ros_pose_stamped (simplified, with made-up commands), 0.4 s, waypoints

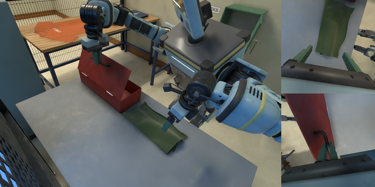R 554 -176 223, -1 0 -100, 96 27 -1, 10. L 404 230 141, 5 -24 -97, -97 -26 1, 100. Base. Camera 739 483 610, -42 -62 -66, -86 51 7
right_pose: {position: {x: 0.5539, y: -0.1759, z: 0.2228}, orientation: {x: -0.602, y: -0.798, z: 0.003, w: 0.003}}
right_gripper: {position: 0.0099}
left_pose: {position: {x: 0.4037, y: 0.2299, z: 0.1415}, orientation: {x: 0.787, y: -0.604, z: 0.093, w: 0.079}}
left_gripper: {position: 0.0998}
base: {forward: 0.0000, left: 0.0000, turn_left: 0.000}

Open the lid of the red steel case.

right_pose: {position: {x: 0.6133, y: -0.1593, z: 0.2173}, orientation: {x: -0.598, y: -0.802, z: -0.002, w: -0.002}}
right_gripper: {position: 0.0081}
left_pose: {position: {x: 0.4041, y: 0.2295, z: 0.1411}, orientation: {x: 0.787, y: -0.604, z: 0.093, w: 0.079}}
base: {forward: -0.0001, left: 0.0000, turn_left: -0.001}
